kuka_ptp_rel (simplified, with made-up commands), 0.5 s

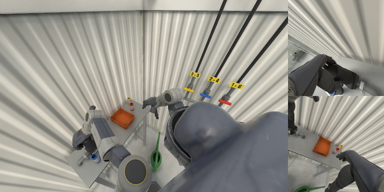R joints 94 23 -52 129 42 -105 -15, 338 -360 228, 0 0 -100, 100 0 0, 96, tips 15 -12 123, 21 106 124, 4 106 125, -13 107 122, -28 104 102. L joints -74 70 88 67 -107 -74 79, 501 12 140, 0 -1 -100, -42 -91 1, 46, tips 16 -17 124, 21 -80 125, 3 -77 125, -12 -71 122, -27 -73 109. Torso joints 705. Base. Camera 90 -61 722, 53 -52 -68, -70 -71 0

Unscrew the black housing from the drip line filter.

R: PTP_REL {A1 0.31, A2 -0.39, A3 -0.10, A4 0.29, A5 -0.13, A6 -0.09, A7 -0.28}
L: PTP_REL {A1 10.61, A2 2.76, A3 -1.14, A4 -16.08, A5 -2.25, A6 -16.29, A7 26.33}
L: GRIP(30.6)
L: SET_thumb({thumb_x -1.6, thumb_y -0.2, thumb_z 0.6})
SET_torso({t1 0.9})
